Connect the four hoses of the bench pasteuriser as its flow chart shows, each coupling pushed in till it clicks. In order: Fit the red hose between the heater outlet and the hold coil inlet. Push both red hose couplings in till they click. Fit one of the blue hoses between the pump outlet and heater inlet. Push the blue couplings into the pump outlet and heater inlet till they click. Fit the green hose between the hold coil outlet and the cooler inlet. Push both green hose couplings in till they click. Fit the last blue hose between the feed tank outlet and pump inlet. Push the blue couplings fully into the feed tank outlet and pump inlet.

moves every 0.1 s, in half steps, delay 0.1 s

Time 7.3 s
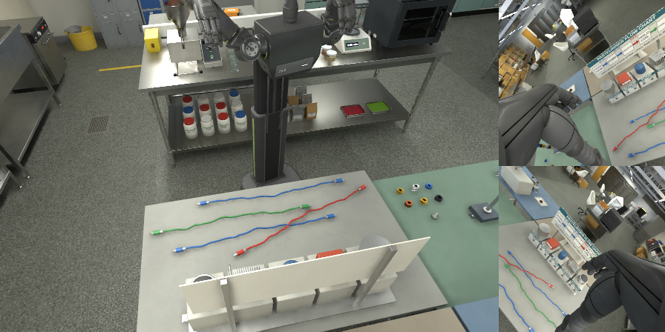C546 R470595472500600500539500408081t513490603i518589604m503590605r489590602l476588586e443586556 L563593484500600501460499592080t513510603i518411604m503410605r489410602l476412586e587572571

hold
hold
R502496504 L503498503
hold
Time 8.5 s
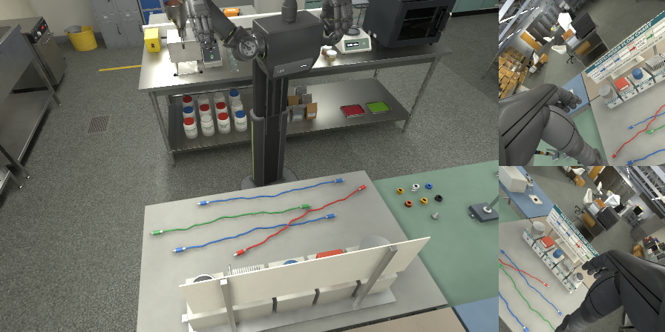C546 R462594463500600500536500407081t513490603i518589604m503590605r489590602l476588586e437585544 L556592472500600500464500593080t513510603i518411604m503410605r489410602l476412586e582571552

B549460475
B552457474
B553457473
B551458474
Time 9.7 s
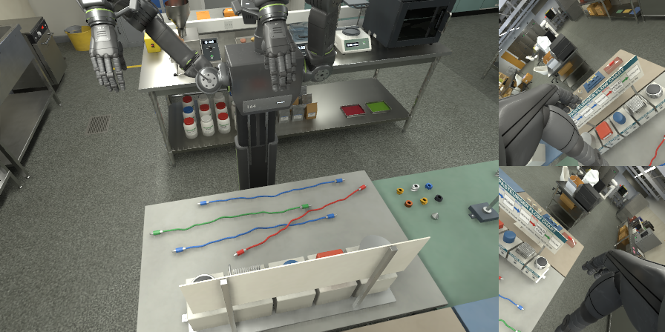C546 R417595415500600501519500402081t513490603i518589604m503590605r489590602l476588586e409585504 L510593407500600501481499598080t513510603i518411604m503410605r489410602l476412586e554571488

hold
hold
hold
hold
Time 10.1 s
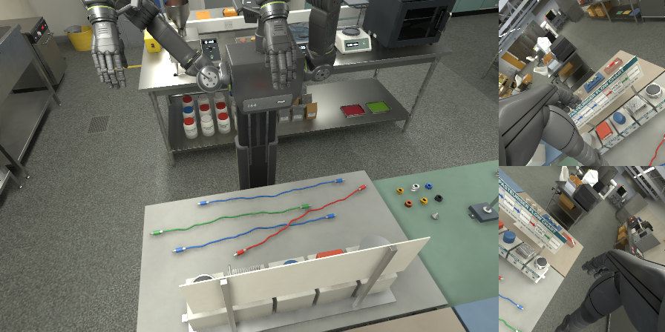C546 R418594417500600500519500402081t513490603i518589604m503590605r489590602l476588586e409585504 L511592409500600500481500598080t513510603i518411604m503410605r489410602l476412586e553571487

hold
hold
hold
hold
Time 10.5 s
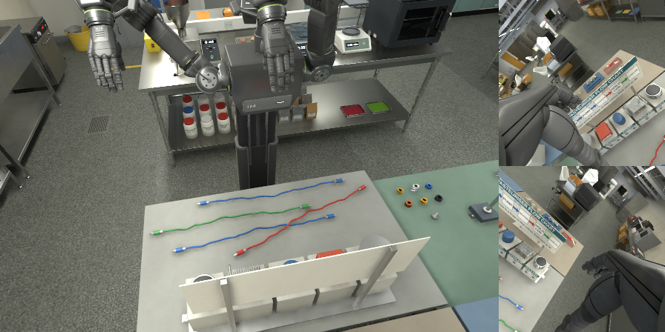C546 R417595415500600500519500402081t513490603i518589604m503590605r489590602l476588586e409585504 L510593407500600501481499598080t513510603i518411604m503410605r489410602l476412586e553571487

hold
hold
hold
hold
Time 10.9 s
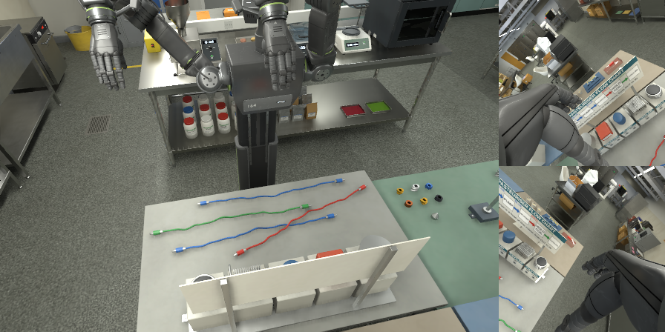C546 R417594416500600500519500402081t513490603i518589604m503590605r489590602l476588586e409585504 L511593408500600500481500598080t513510603i518411604m503410605r489410602l476412586e553571487

Li499500500m500506500r500501500
Li498500500m500528495r500517501l501507503
Li496500500m501547477r501544490l503531505
Li496500500m502543464r502553464l506551488
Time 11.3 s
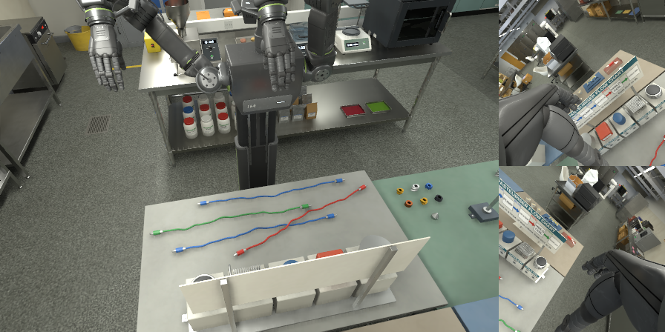C546 R417594416500600500519500402081t513490603i518589604m503590605r489590602l476588586e409585504 L511593407500600501481499598077t513510603i516411604m503430603r490421603l477417588e553571487

Lm502523467r502536457l505545464
Lm501507482r501512468l505522461
Lm500502493l501503477
Lm500500495l500499493
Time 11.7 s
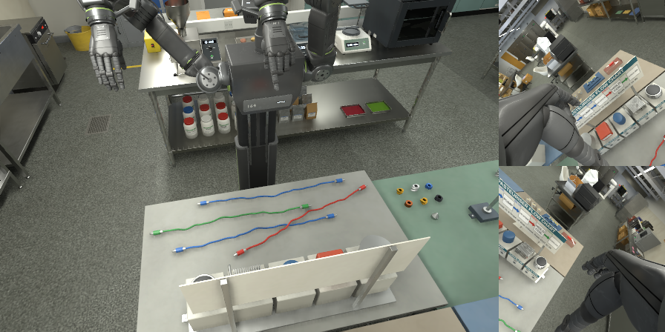C546 R417595416500600500519500402081t513490603i518589604m503590605r489590602l476588586e409585504 L511593407500600501481499598060t513511603i513412604m505463567r491467560l483468554e553571487

Lr500500498l500499498
Ri499500500m500494500r500499500 Ll500500498
Ri497500500m500472495r500483501l501493503 Lr500500498
Ri496500500m501453477r501456489l503469505
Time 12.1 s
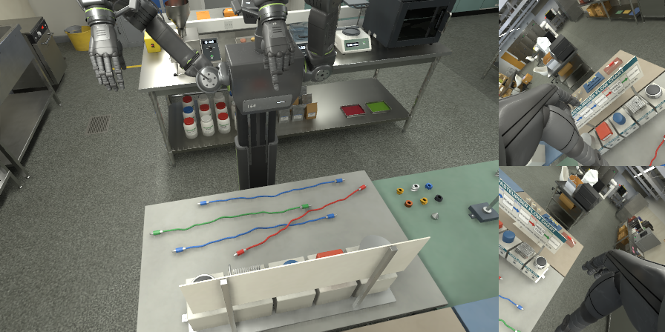C546 R417594416500600500519500402081t513490603i517589604m503585605r489589602l476588586e409585504 L511593408500600501481499598060t513511603i513412604m505463562r491467557l482467550e553571487

Ri496500500m502457464r502447464l506449488 Lr500500499
Rm502477467r502465456l505455464
Rr501488469l505478461
Rm500498493l501497477
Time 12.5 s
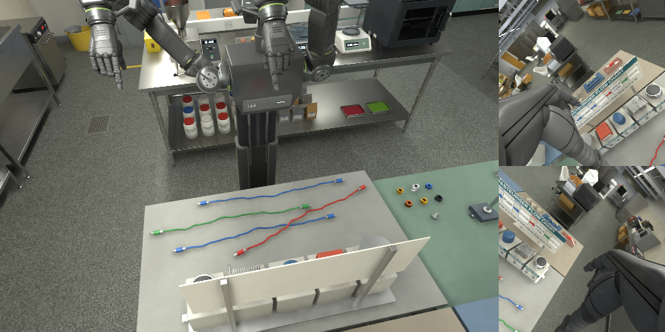C546 R417595416500600500519500402061t513490603i513589604m505537569r491533564l483532565e409585504 L511593407500600501481499598060t513511603i513412604m505463562r491467556l482467550e553571487

Rm500499495l500501493
Rr500500498l500501498
Rl500500499 L501502502501500502500
Rr500500498l500500499 L495510498502502505500
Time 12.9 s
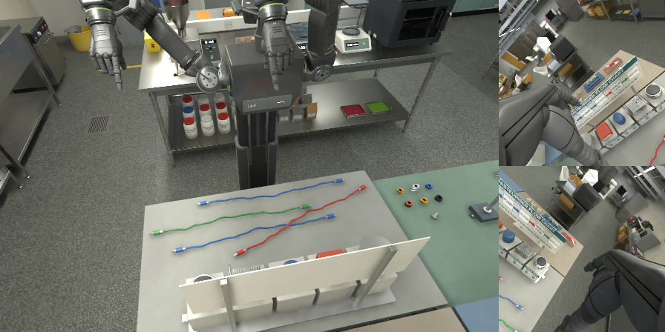C546 R417594416500600500519500402061t513489603i513589604m505536563r491533558l482533551e409585504 L511593407500600501481499598060t513511603i513412604m505463562r491467556l482467550e553571487

Rr500500498 L488524492505504511500
L477538486508506518500
L468554481511506526500e523516457
L456568480514506533500e528524444
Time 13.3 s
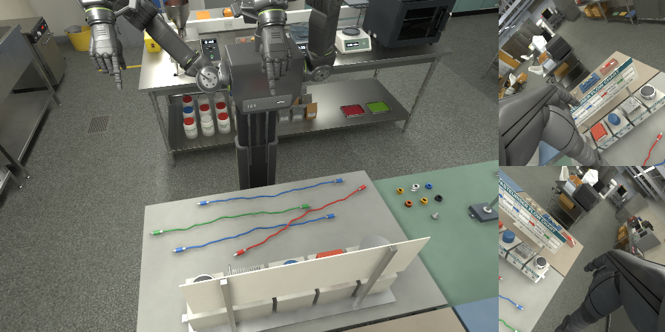C546 R417594416500600500519500402061t513489603i513589604m505536562r491533556l482533550e409585504 L508597406493600504484495599060t513511603i513412604m505463562r491467556l482467550e555573483

L445578480518506542500e537532434
L434586483524506551500e540540426
L425588489528506560500e545550417
L418588497534504568500e551562412
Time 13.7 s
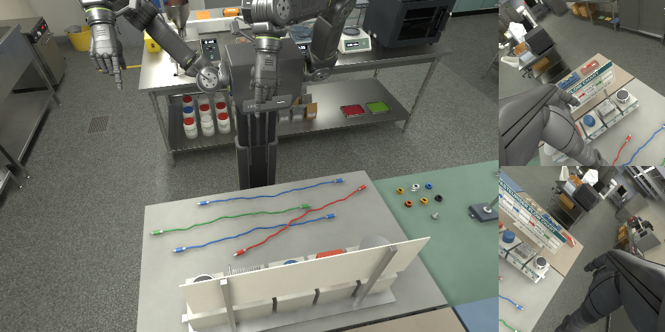C546 R417594416500600500519500402061t513489603i513589604m505536562r491533556l482533550e409585504 L497610402470594516490481598060t513511603i513412604m505463562r491467556l482467550e561578471

L415580506540500576500e558576407
L414568514548494584500e561592406
L418550518555488592500e564608407
L429530518564484596500e568626411
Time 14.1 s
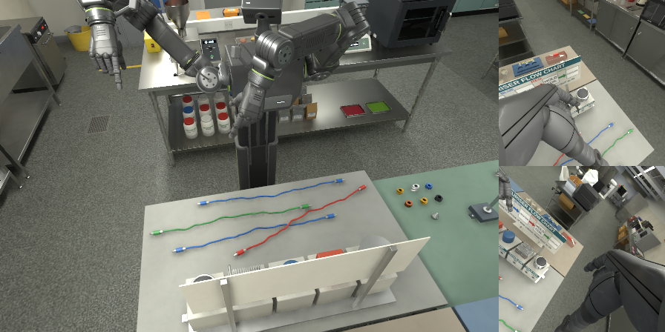C546 R417594416500600500519500402061t513489603i513589604m505536562r491533556l482533550e409585504 L481623403435568534503457590060t513511603i513412604m505463562r491467556l482467550e571592456

L447508514571478602500e569642418
L467490510581474604500e569658428
L490476507597472606500e564676441
L511466504612474606500e559686459
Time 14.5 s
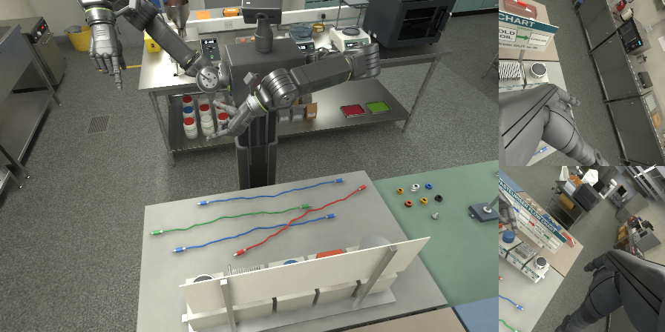C546 R417594416500600500519500402061t513489603i513589604m505536562r491533556l482533550e409585504 L471623405408505539525431568060t513511603i513412604m505463562r491467556l482467550e582616444

L535464500627480606500e545696474
L562466488638484606500e539702494
L593476473642490606500e535704515
L625492456645492607500e532704538
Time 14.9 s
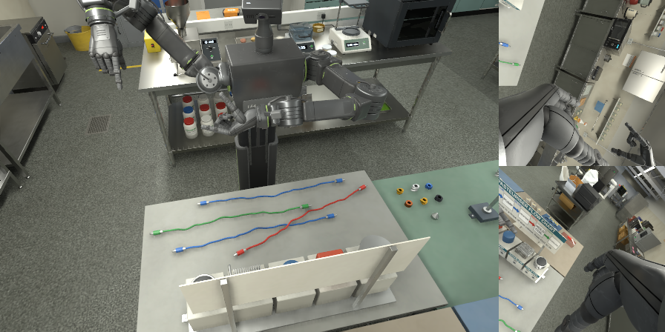C546 R417594416500600500519500402061t513489603i513589604m505536562r491533556l482533550e409586504 L476615403424435503565426519060t513511603i513412604m505463562r491467556l482467550e590647442

L652518444643494608500e526702560
L677546440639496609500
L691582438633494610500
L696628438630492607500e512672622
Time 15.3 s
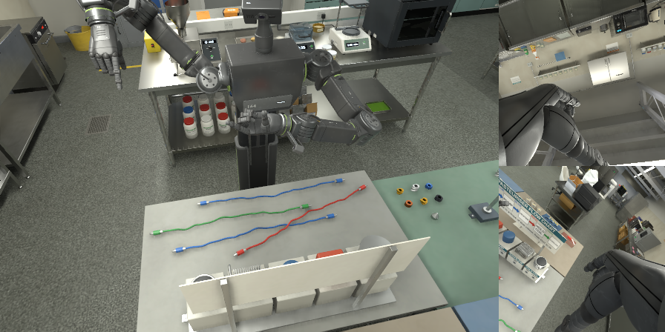C546 R417594416500600500519500402061t513489603i513589604m505536562r491533556l482533550e409586504 L502618391472426439596479480060t513511603i513412604m505463562r491467556l482467550e595678453

L690682441627488601500e507652637
L681730449625484596500e504632649
L669762472622480593500e499614658
L658778501615474589500e496594661
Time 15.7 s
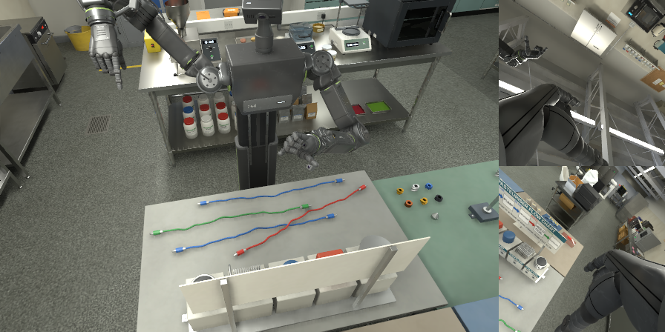C546 R417594416500600500519500402061t513489603i513589604m505536562r491533556l482533550e409586504 L535649380506482402589545497060t513511603i513412604m505463562r491467556l482467550e597701476

L647780536609470585500e496572661
L641770567600462579500e498552660
L643754592592454567500
L661732613586444547500
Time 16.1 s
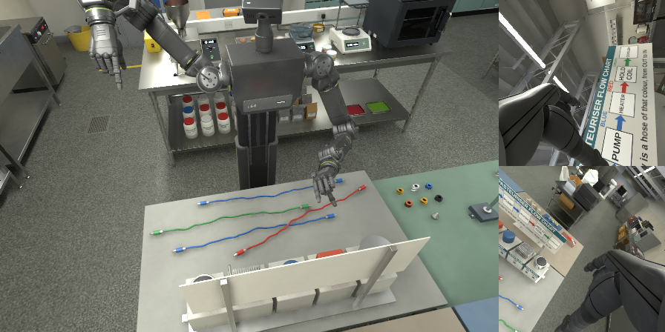C546 R417594416500600500519500402061t513489603i513589604m505536562r491533556l482533550e409586504 L559697386515547413556568546060t513511603i513412604m505463562r491467556l482467550e598711503

L678706632580436528500
L690674646575432511500e522482626
L688642656567432499500e525472611
L673608656560438493500
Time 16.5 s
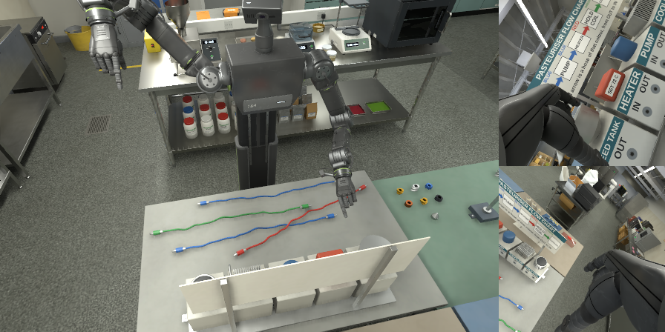C546 R417594416500600500519500402061t513489603i513589604m505536562r491533556l482533550e409585503 L589732408528582450522545586060t513511603i513412604m505463562r491467556l482467550e601709525

L651580650552444490500
L627556636545452489500
L604538618538460488500
L581524596530468489500e512476538
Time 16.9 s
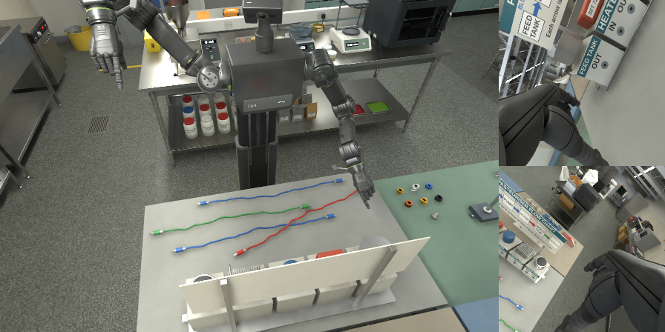C546 R418594416500600500519500402061t513489603i513589604m505536562r491533556l482533550e409585503 L614745434542590486495518598060t513511603i513412604m505463562r491467556l482467550e604703538

L557516571523476492500e512480527
L538508547515484494500e509486516
L519504524
L507502512504496498500
